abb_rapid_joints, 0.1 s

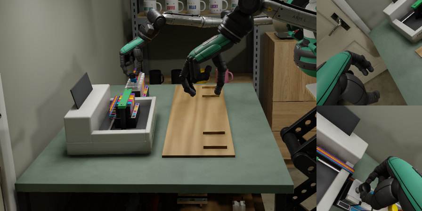R joints 89 30 -72 67 58 -68 35, 702 -164 155, -2 1 -100, 100 4 -2, 10, tips 16 28 124, 16 61 125, 7 45 63, -10 43 56, -22 42 51. L joints 106 102 -79 119 86 -72 18, 430 429 247, 0 0 -100, -100 0 0, 43, tips 15 -18 125, 24 -76 125, 6 -76 125, -10 -40 66, -21 -39 59. Torso joints 224. Base. Camera 433 1466 528, 10 -95 -29, -99 -9 -4
T_ROB_R: MoveAbsJ [89.2,30.3,-71.9,66.9,58.1,-68.3,34.6], vmax, fine, tool0;
T_ROB_R: g_MoveTo 9.7;
T_ROB_R: Set_thumb [16.1,28.0,124.3];
T_ROB_R: Set_index [15.8,60.5,125.5];
T_ROB_R: Set_middle [6.7,45.0,62.9];
T_ROB_R: Set_ring [-10.0,42.8,55.5];
T_ROB_R: Set_little [-22.0,42.0,51.0];
T_ROB_L: MoveAbsJ [106.2,101.9,-78.8,118.9,86.5,-72.0,18.2], vmax, fine, tool0;
T_ROB_L: g_MoveTo 42.8;
T_ROB_L: Set_thumb [14.8,-17.8,124.6];
T_ROB_L: Set_index [23.9,-75.6,125.5];
T_ROB_L: Set_middle [6.1,-75.6,125.1];
T_ROB_L: Set_ring [-10.1,-40.3,65.9];
T_ROB_L: Set_little [-21.5,-38.7,59.2];
Set_torso [224.4];
Set_base [0.0,0.0,0.0];

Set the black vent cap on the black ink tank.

T_ROB_R: MoveAbsJ [87.6,30.3,-72.1,66.9,57.1,-66.7,35.1], vmax, fine, tool0;
T_ROB_R: g_MoveTo 0.0;
T_ROB_R: Set_thumb [18.2,46.0,119.2];
T_ROB_R: Set_index [18.5,43.3,119.3];
T_ROB_R: Set_middle [6.7,44.4,63.2];
T_ROB_R: Set_ring [-10.1,43.0,55.1];
T_ROB_R: Set_little [-21.2,41.3,51.0];
T_ROB_L: g_MoveTo 42.6;
T_ROB_L: Set_thumb [14.9,-18.0,124.6];
T_ROB_L: Set_index [23.3,-75.2,125.2];
T_ROB_L: Set_middle [6.0,-76.3,125.3];
T_ROB_L: Set_ring [-10.1,-40.2,65.9];
T_ROB_L: Set_little [-21.2,-38.7,59.3];
Set_base [-0.1,0.1,0.0];
